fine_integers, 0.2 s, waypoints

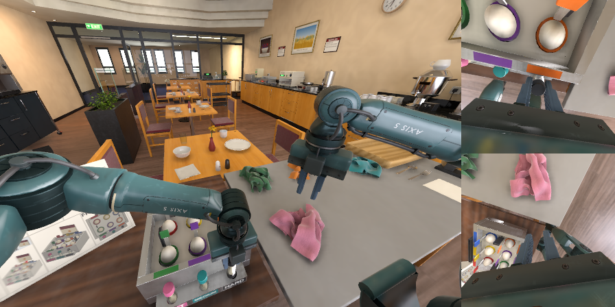R 322 -306 314, -1 1 -100, -84 -54 1, 22. L 321 -105 125, 2 1 -100, -1 -100 -1, 24. Base. Camera 115 -31 583, 82 -29 -49, -33 -94 0
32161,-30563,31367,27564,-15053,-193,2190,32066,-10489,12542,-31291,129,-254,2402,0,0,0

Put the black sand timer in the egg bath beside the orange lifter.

32199,-30503,31405,27566,-15050,-190,2190,32127,-10978,12192,-31342,120,-13,1615,7,17,0
